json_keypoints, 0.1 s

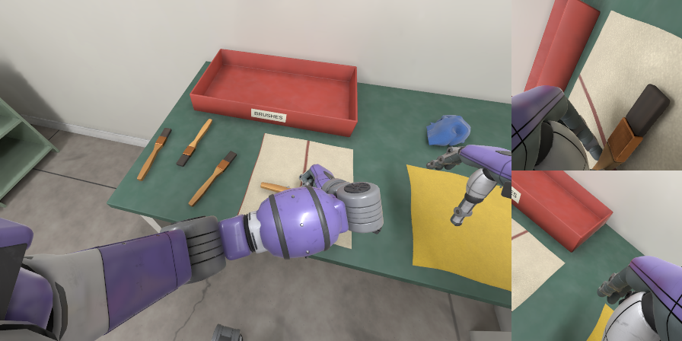R 432 -272 183, 0 0 -100, 99 14 0, 96, tips 15 -12 123, 21 106 124, 4 106 125, -13 107 122. L 455 -26 22, 2 50 -87, -100 0 -2, 6, tips 15 -32 124, 15 -60 126, 6 -45 62, -10 -43 56. Base. Head 15 55. Camera 137 19 547, 55 15 -82, 26 -97 0
{"right": {"points": [432.0, -272.2, 302.9, 375.0, -279.8, 182.6, 489.9, -263.8, 183.1], "thumb": [15.0, -12.0, 123.1], "index": [21.1, 105.6, 124.2], "middle": [4.0, 106.3, 125.3], "ring": [-12.5, 106.7, 121.6]}, "left": {"points": [453.2, -86.2, 126.1, 442.3, -26.4, 21.8, 468.0, -26.3, 22.3], "thumb": [14.8, -31.8, 124.2], "index": [15.5, -59.9, 125.6], "middle": [6.5, -45.0, 62.4], "ring": [-10.0, -42.5, 55.8]}, "base": [0.0, 0.0, 0.000], "head": [0.261, 0.961]}

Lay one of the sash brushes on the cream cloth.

{"right": {"points": [432.0, -272.3, 302.8, 375.0, -279.8, 182.6, 489.9, -263.9, 183.1]}, "left": {"points": [453.3, -86.2, 123.1, 445.3, -26.5, 18.8, 465.3, -26.4, 19.3], "thumb": [17.8, -51.8, 117.2], "index": [18.5, -40.4, 118.1], "middle": [6.4, -45.0, 62.3], "ring": [-10.0, -43.5, 55.8]}, "base": [0.1, 0.2, 0.000]}
